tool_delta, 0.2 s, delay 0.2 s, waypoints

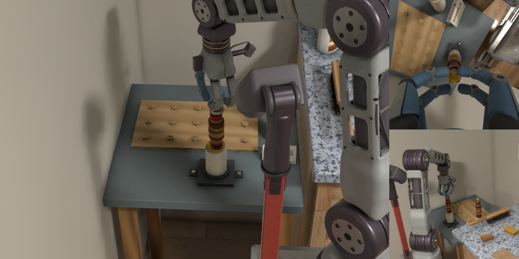R 29 897 1180, 0 100 1, 38 1 -93, 13, tips 18 -15 130, 18 14 130, -18 14 130, -18 -14 130. Camera 1118, -1 64 77, 100 2 0

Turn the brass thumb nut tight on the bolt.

R500500506500501491501t500500500i500501500m500501500r500499500
